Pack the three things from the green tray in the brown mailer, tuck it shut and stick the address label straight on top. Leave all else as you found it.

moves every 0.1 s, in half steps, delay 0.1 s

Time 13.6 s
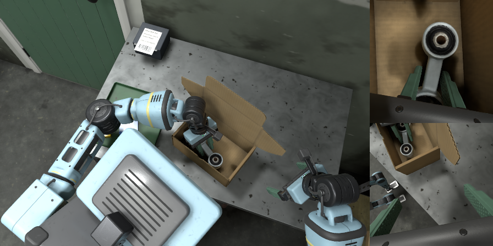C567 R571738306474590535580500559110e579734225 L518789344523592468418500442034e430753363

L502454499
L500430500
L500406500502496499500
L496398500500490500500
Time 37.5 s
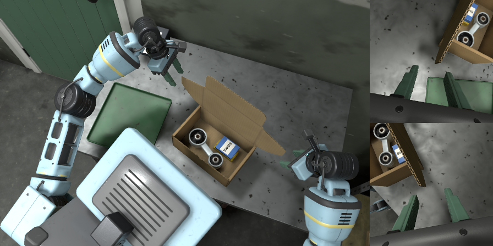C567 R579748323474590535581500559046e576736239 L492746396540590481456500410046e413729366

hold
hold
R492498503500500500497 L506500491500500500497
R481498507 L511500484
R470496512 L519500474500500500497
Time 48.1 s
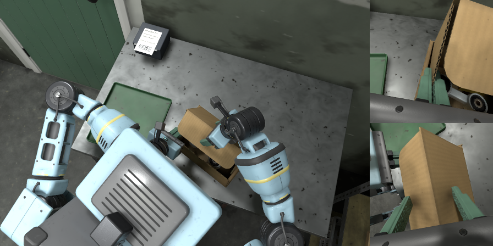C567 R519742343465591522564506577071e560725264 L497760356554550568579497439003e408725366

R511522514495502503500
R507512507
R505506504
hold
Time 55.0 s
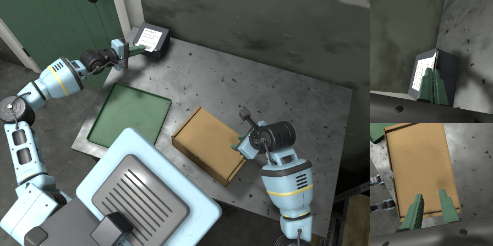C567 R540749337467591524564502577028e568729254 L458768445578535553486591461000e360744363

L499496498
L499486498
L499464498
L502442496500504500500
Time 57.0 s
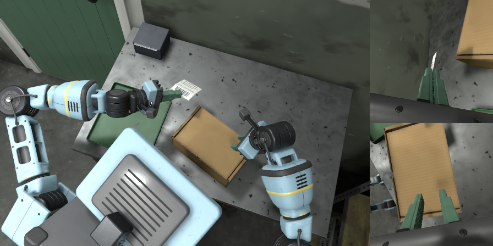C567 R540749337467591524564502577028e568729254 L497742377588535533477591465000e370727364

L555506399500508500500e569486511
L555506399500508500500
L556508401500510500500
L555508404500510500500e584490501
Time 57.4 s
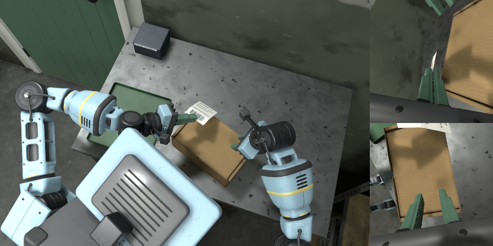C567 R540749337467591524564502577028e568729254 L509744355590535527474591467000e385725367

L543506423500506500500e572490497
L532502442500504500500e553488495
L518502465500504500500e531496497
L508500486e513500499
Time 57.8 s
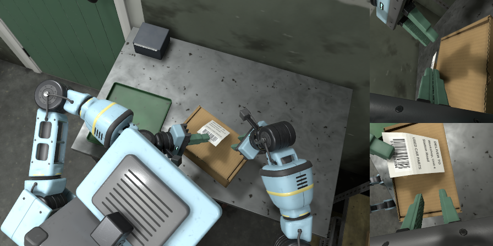C567 R540749337467591524564502577028e568729254 L518745340591536523473591468000e400723366

Le502498499
hold
hold
hold
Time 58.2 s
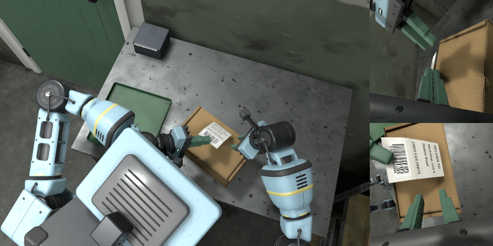C567 R540749337467591524564502577028e568730254 L518745339591535522472591468000e402722366

R496500505 L501504502
R493502511 L501510502
R486504519 L503518501
R480506524 L502522499
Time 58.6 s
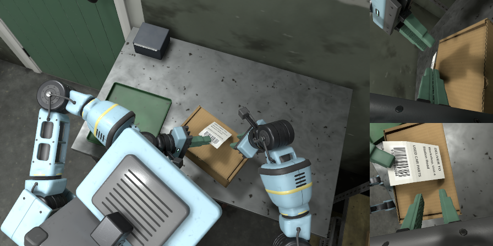C567 R539749339467591524564502577028e568729255 L518746339591535522472591468000e402723366

R478508528 L501524497
R476508529502502499500 L497528495
R477510527 L493528493
R474514523 L491528489
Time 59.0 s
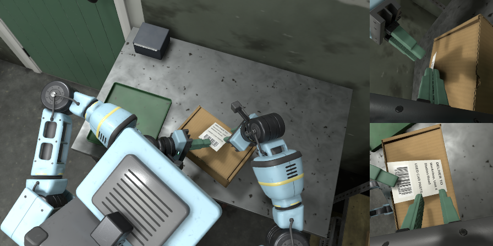C567 R534751344468591525564502577028e564729260 L518752338591536522472591468000e403727367

R471518518 L492528491
R469520515 L493532493
R471522511 L495530496e502516503
R474526507 L497526495
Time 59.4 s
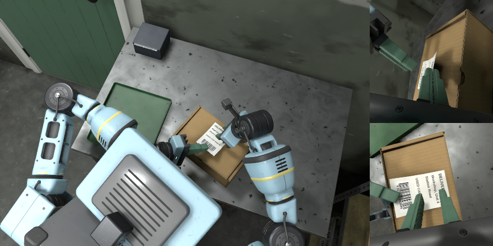C567 R528755348468591525564502577028e562731263 L516758337591536522472591468000e404731368

R481532503 L500518496
R488536500 L500512496
R494534499 L499506498
R498528497500502500500 L499502498
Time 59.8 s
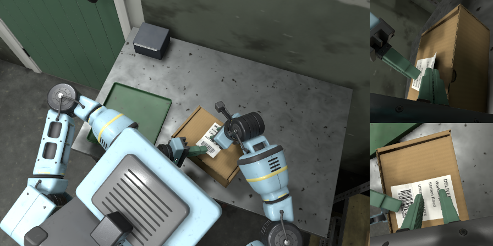C567 R525762349468591525564501577028e562734264 L516762336591535523473591468000e404734369

R499520498
R500516500498500501500
hold
hold
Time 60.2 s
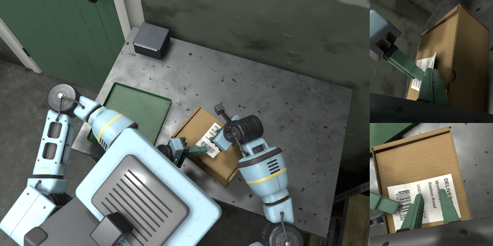C567 R525764349468591526565501576028e563736264 L516762336591535523473591468000e404734369

R500514500501500497500 L499500498500500500510
R499512498506500494500 L499498498500500500514
R499510498509500492500 L499500498
R499506498508500490500 L497502495
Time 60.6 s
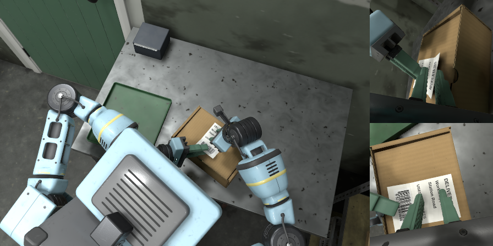C567 R525764349471591530565496576028e564736263 L516761337591534523474591468014e404734369

R500506500506500491500 L490500495
R500506500 L481496493
R499500498 L466494495498500504500
R498492497 L457488499498500504500
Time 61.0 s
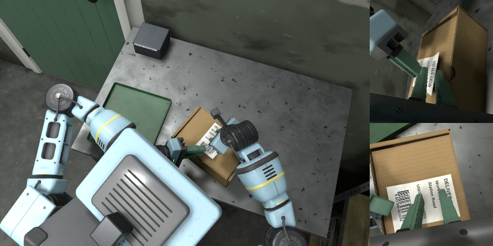C567 R524763349475591534565490575028e565735261 L513760335591535523473591468014e403734369

R491478489 L449482509494500506500e445474495
R483470480 L446476520489500509500e428464491
R476484470 L446472534485498514500
R474504469 L446472541483498518500
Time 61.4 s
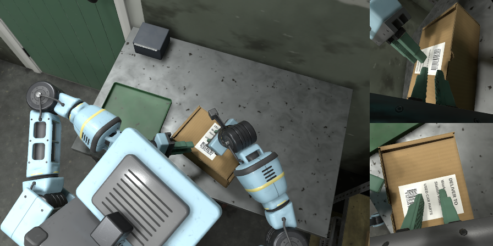C567 R522759346475591534565490575028e565733260 L502756338589541521468587463014e391729368

R480520475 L452474540485498517500
R489528486 L461478532487498513500
R496524493 L476486518491500508500e472504494
R499514498 L488494510495500503500e486512500
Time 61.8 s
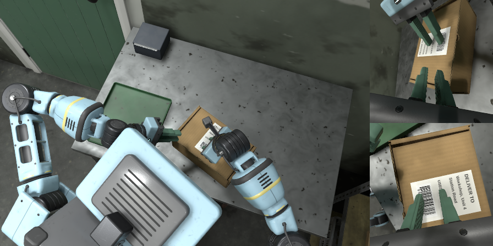C567 R518764341475591534565490576028e567734257 L493751346584552517460579454014e376724365

L496500505497500502500e497510502
hold
L500500500
L500500500
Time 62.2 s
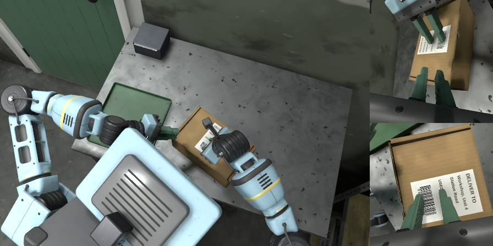C567 R518764341475591534565490575028e567735257 L492750347583554516459578452014e374725365

R500504500 L500498500
R502490499 L497490499
R502470496502498499540 L494478499500500500540
R506436491507498496540 L489460498498500504540
R516416485512500493540 L485448498494500506540e494488494
